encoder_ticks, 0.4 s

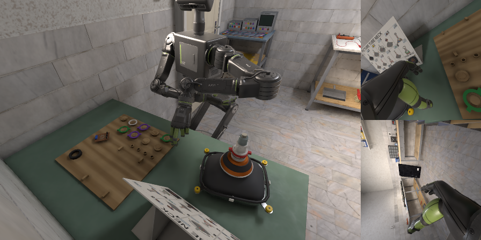R joints 40 -9 -91 95 -65 48 -119, 14 256 173, -93 11 34, -12 80 -59, 96, tips 15 -12 123, 21 106 124, 4 106 125, -13 107 122, -28 104 102. L joints 91 71 -98 128 47 -85 93, 436 330 131, 2 1 -100, -84 -54 -2, 82, tips 15 2 124, 24 -95 126, 6 -95 125, -10 -40 66, -22 -39 59. Torso joints 380. Base. Camera 753 774 650, -47 -63 -62, -79 62 -3
2505,1941,1018,3126,1306,2595,697,96,15,-12,123,21,106,124,4,106,125,-13,107,122,-28,104,102,3085,2860,928,3505,2586,1077,3111,82,15,2,124,24,-95,126,6,-95,125,-10,-40,66,-22,-39,59,380,0,0,2048

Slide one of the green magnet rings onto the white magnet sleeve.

2505,1940,1018,3126,1306,2595,697,96,15,-12,123,21,106,124,4,106,125,-13,107,122,-28,104,102,3002,2656,894,3502,2520,982,3327,82,15,2,124,24,-95,126,6,-96,125,-10,-40,65,-22,-39,59,379,0,0,2048
